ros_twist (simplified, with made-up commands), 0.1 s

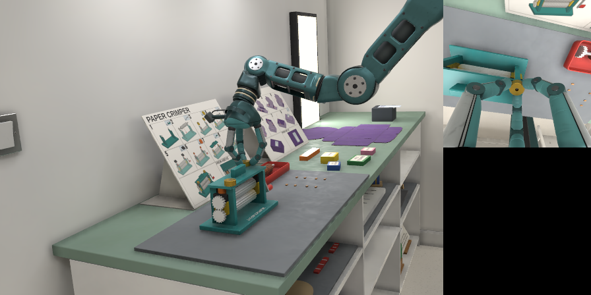R 569 -135 997, -1 0 -100, -72 -70 1, 23, tips 0 -20 151, 17 10 151, -16 9 151. Base. Camera 561 1089 1277, 6 -98 -19, -100 -4 -7

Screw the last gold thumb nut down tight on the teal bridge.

twist: {linear: {x: 0.000, y: 0.000, z: 0.004}, angular: {x: -0.02, y: -0.03, z: -2.01}}
gripper: {position: 0.008}
thumb: {thumb_x: 0.000, thumb_y: 0.000, thumb_z: 0.000}
index: {index_x: 0.000, index_y: 0.000, index_z: 0.000}
middle: {middle_x: 0.000, middle_y: 0.000, middle_z: 0.000}
cmd_vel: {linear: {x: 0.000, y: 0.000}, angular: {z: 0.00}}
